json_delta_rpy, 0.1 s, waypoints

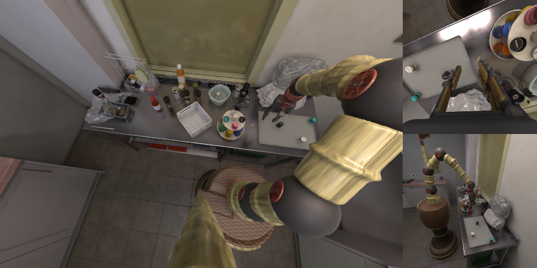R 517 -88 198, -1 1 -100, 17 99 1, 47. Base. Camera 30 206 928, 35 10 -93, 27 -96 0

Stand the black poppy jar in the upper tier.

{"arm": {"position": {"x": 37.8, "y": -80.5, "z": -50.6}, "rotation": {"roll": -0.2, "pitch": -0.3, "yaw": -10.7}}, "base": {"forward": 0.0, "left": 0.5, "turn_left": 0.0}}
